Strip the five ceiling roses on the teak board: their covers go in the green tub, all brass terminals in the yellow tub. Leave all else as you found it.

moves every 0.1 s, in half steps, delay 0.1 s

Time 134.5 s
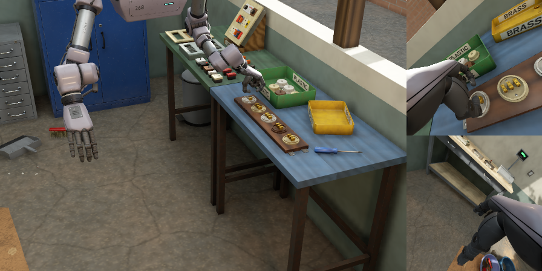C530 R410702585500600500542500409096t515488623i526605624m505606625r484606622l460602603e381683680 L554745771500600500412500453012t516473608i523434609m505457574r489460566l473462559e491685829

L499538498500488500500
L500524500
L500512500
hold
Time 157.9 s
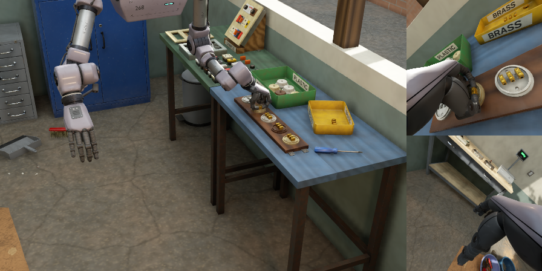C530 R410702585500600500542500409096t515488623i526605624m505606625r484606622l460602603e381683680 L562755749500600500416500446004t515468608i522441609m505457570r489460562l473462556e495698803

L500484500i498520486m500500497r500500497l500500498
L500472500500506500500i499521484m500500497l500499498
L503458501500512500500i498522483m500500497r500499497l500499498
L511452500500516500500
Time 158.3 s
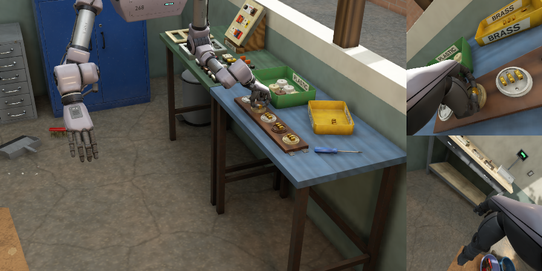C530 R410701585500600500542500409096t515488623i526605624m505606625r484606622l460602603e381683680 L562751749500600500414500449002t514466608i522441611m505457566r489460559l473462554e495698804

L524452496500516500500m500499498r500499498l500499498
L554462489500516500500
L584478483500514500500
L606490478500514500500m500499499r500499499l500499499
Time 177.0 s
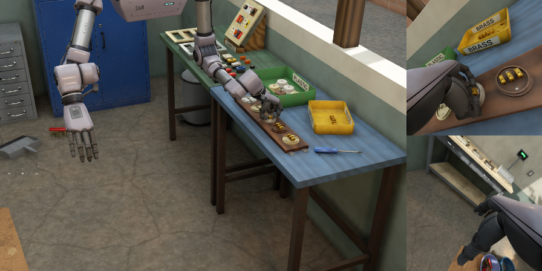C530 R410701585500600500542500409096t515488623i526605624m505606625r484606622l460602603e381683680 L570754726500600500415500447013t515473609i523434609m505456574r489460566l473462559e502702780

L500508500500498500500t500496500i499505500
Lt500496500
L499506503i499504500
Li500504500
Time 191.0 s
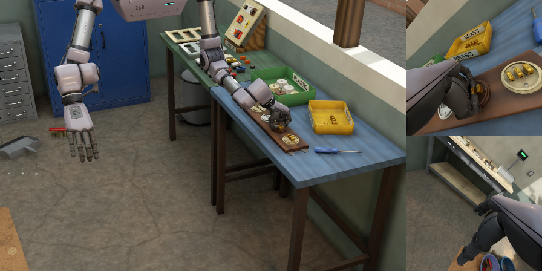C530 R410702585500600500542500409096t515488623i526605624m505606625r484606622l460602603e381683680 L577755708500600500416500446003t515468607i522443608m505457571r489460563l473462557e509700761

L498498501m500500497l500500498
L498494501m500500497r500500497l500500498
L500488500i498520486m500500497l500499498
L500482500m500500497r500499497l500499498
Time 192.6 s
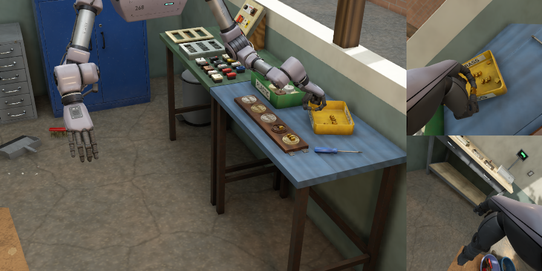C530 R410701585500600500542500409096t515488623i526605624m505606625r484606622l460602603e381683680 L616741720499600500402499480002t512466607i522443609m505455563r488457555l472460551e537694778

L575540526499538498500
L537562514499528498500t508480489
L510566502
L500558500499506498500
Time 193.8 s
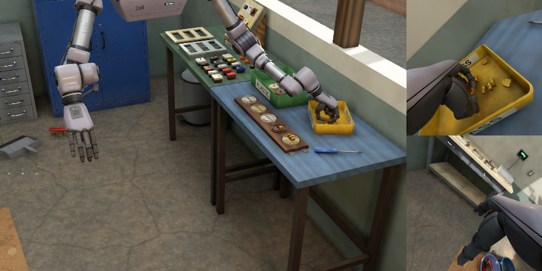C530 R410702585500600500542500409096t515488623i526605624m505606625r484606622l460602603e381683680 L630757725501600500400501506004t513468608i522442609m505455562r488457555l472460551e544690779

L500498500501498502500
L500490500t501500499i500500499
L500480500t501501499i500500499
L500462500t500504500i500496500m500500501r500500501
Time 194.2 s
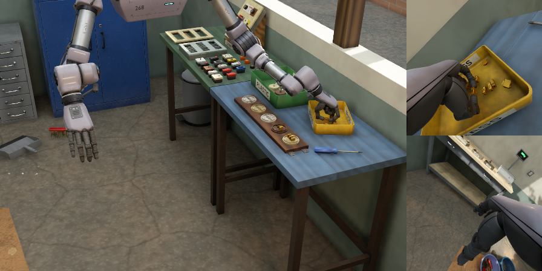C530 R410701585500600500542500409096t515488623i526605624m505606625r484606622l460602603e381683680 L630755725500600500400500505006t513469608i522441609m505455562r488457555l472460551e545689779

L496444500500498500500t502506500i501493500m500501505r500502505l500502504
L476434491500482500500t502504501m500501506r500501505l501502505
L449438479500466500500t502500501m500500506r500501505l501502506
L415464465501464502500i500500501m500500506r500501505l500501504
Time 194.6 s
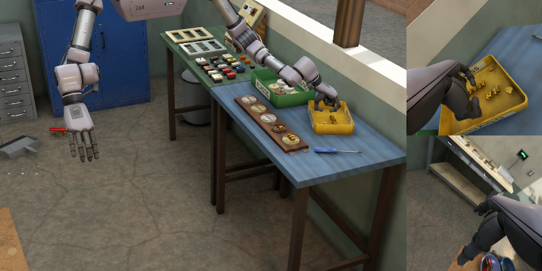C530 R410702586500600500542500409096t515488623i526605624m505606625r484606622l460602603e381683680 L627744724501600500400501496014t515474608i523434609m505456568r488458560l473462555e546689783

L390486454501466502500m500501505r500501505l500500503
L383500453501474502500
L382502451500480500500m500500502l500500501
L382504451500482500500m500500501
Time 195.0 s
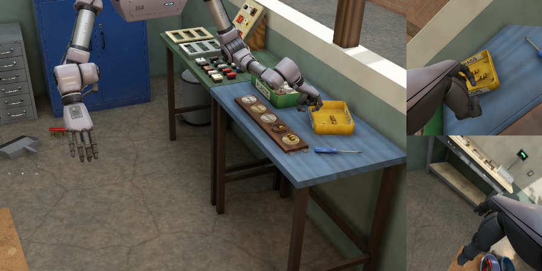C530 R410701585500600500542500409096t515488623i526605624m505606625r484606622l460602603e381683680 L604740715500600500403500474012t515473609i523435610m505457573r489459565l473462559e533695775

L385508452501480502500
L402522460501478502500
L425538469500476500500
L460548485500474500500
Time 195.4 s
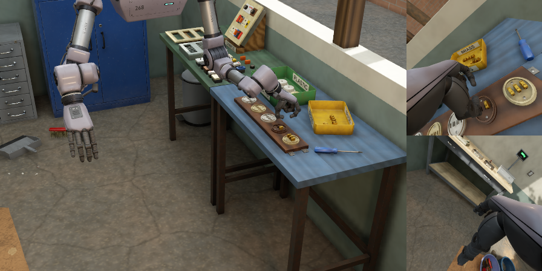C530 R410701585500600500542500409096t515488623i526605624m505606625r484606622l460602603e381683680 L580745705500600500410500457012t515473609i523435610m505457574r489459566l473462559e511700762

L487550495501474502500
L502540499501484502500
L503526501500494500500
L501512502
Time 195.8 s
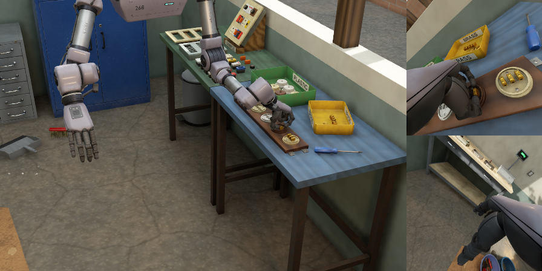C530 R410701585500600500542500409096t515488623i526605624m505606625r484606622l460602603e381683680 L579753704500600500416500446012t515473609i523435610m505457574r489459566l473462559e510699758

hold
L500500500
hold
Lt500499500i500502500
L500504500t500495500i499506500
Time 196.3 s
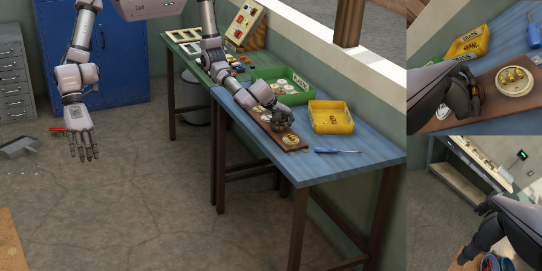C530 R410702585500600500542500409096t515488623i526605624m505606625r484606622l460602603e381683680 L579754704500600500416500446012t515472609i523435610m505457574r489459566l473462559e510699758

L500508500
L500508500i499505500
L498508501t501502500i500505500
Lt501499499i500503498
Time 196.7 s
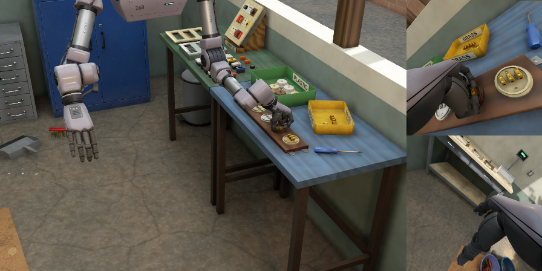C530 R410701585500600500542500409096t515488623i526605624m505606625r484606622l460602603e381683680 L579754704500600500416500446006t515469608i522441610m505457574r489459566l473462559e510699757

Lt502489495i499510494m500500497r500500498l500500498
Lt504480491i499516489r500500497
Lt504479490i499518488m500500497r500500497l500500497
Lt504478489i499520487m500500497r500500497
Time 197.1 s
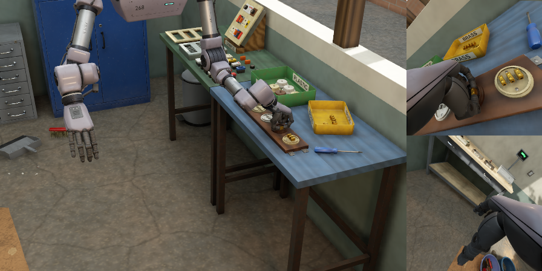C530 R410702585500600500542500409096t515488623i526605624m505606625r484606622l460602603e381683680 L579755704501600500416500446004t515469607i522442608m505456572r489459563l473462558e511699757

Lm500500497r500500497l500500498
L496502502m500500497l500500498
L496496502m500500497r500499497l500500498
L496492502
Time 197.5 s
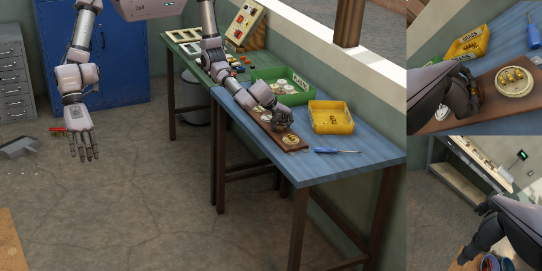C530 R410702585500600500542500409096t515488623i526605624m505606625r484606622l460602603e381683680 L579754704501600500416500446004t515468608i522442610m505456567r488459559l473462555e510699758

L498486501m500500497r500499497l500499498
L498474501500508500500
L501458502500516500500i498522483m500499497r500499498l500499498
L510448507498520501500
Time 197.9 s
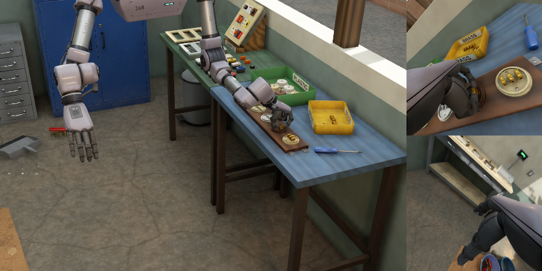C530 R410701585500600500542500409096t515488623i526605624m505606625r484606622l460602603e381683680 L578751704500600500414500450003t515466608i522441611m505456564r488458557l473461553e510699758

L525452513500520500500
L553464527500518500500l500499499
L580478539500516500500
L598490549500516500500
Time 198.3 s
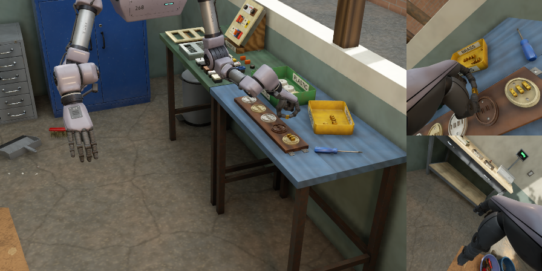C530 R410701585500600500542500409096t515488623i526605624m505606625r484606622l460602603e381683680 L589742709500600500407500464003t514467608i522441611m505455563r488457556l472460551e518699767

L607496554500518500500
L608500553500520500500
L609502555500522500500
L608502553500530500500
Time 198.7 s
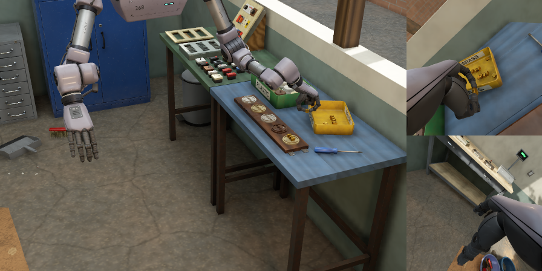C530 R410702585500600500542500409096t515488623i526605624m505606625r484606622l460602603e381683680 L609741719500600500403500476003t514467608i522441611m505455563r488457556l472460551e533696777

L603510551499540498500
L573536536499538498500
L540560522499528498500
L512564508498516501500
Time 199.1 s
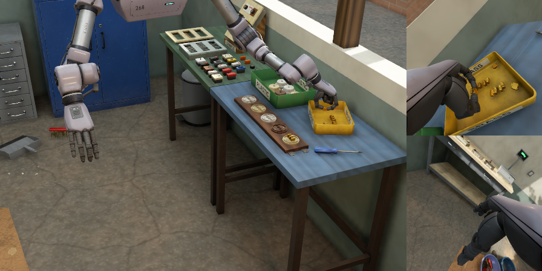C530 R410702586500600500542500409096t515488623i526605624m505606625r484606622l460602603e381683680 L629746729500600501400500502003t514467608i522441611m505455563r488457556l472460551e546688788

L500556500
L499540498499500498500t504481490i498523482
L497526499
L497512499
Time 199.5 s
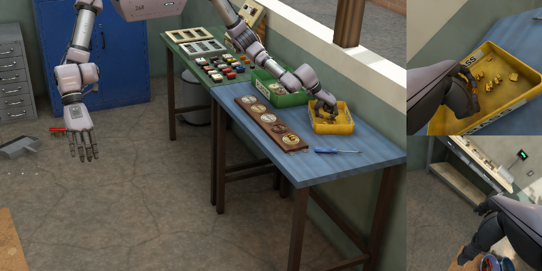C530 R410701585500600500542500409096t515488623i526605624m505606625r484606622l460602603e381683680 L630757729500600500400500506003t514467608i522441611m505455563r488457556l472460551e545689784

hold
L500502500
hold
hold
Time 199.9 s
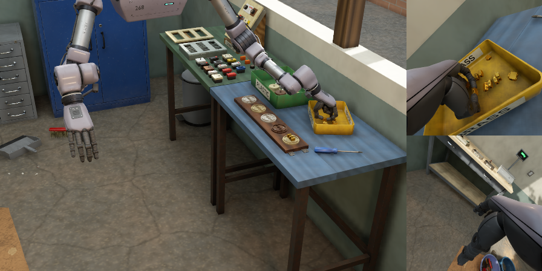C530 R410702585500600500542500409096t515488623i526605624m505606625r484606622l460602603e381683680 L629758729500600500400500506003t514467608i522441611m505455563r488457556l472460551e545689784

hold
Lt503485493i499518487
Lt501495498i499507496
L500500500500498500500t500501500i500499500
L500498500
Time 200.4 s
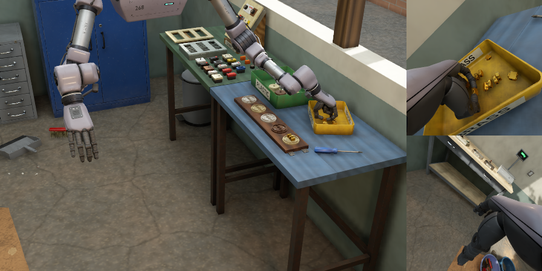C530 R410702585500600500542500409096t515488623i526605624m505606625r484606622l460602603e381683680 L629758729500600500400500506004t514467608i522441611m505455563r488457556l472460551e545689784

L500488500t500501500i500499500
L501474502t500501500i500499500
L503460501t500503500i500497500
L499448498500498500500t501507500i501493499m500501503r500501503l500501502
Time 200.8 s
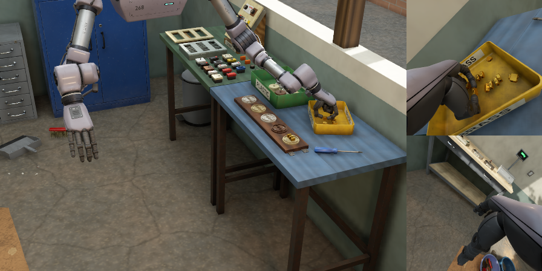C530 R410701585500600500542500409096t515488623i526605624m505606625r484606622l460602603e381683680 L629755729500600500400500505007t514469608i522439611m505455563r488457556l472460551e545689785

L485440487500490500500t501505500i500495499m500501507r500502506l500501504
L467438471500480500500t501501500i500498499m500502507r500503507l500501504
L442460447501468502500m500500506r500501506l500501505
L423486429501464502500m500500505r500500504l500501504
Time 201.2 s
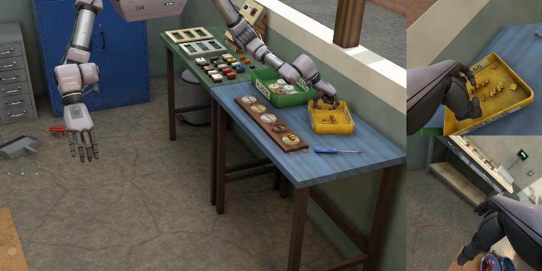C530 R410702585500600500542500409096t515488623i526605624m505606625r484606622l460602603e381683680 L626743727501600500400501498014t515474608i523434610m505457569r489460561l473461554e546688787

L412496419500470500500m500499503l500501503
L409500418500478500500l500500502
L410500419501482502500m500500501r500500501
L413502422501484502500
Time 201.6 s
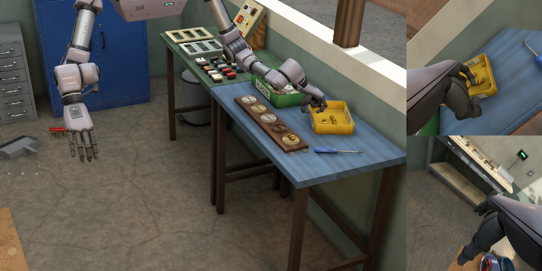C530 R410701585500600500542500409096t515488623i526605624m505606625r484606622l460602603e381683680 L609741711500600499403500476013t515473608i523434610m505456574r489460565l473462559e533695770

L415504421500484500500
L420510428500484500500
L435526441501482502500
L454542459501480502500
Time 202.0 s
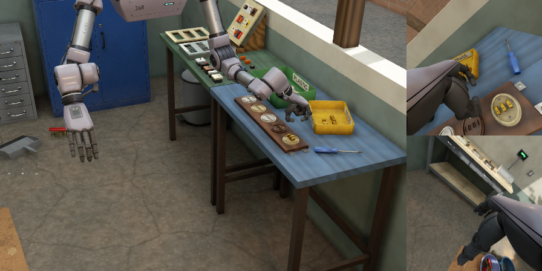C530 R410701585500600500542500409096t515488623i526605624m505606625r484606622l460602603e381683680 L590741694500600499407500464012t515473608i523434610m505457574r489460566l473462559e519696752

L478548479500476500500
L494546496500474500500
L501536502500484500500
L500522500
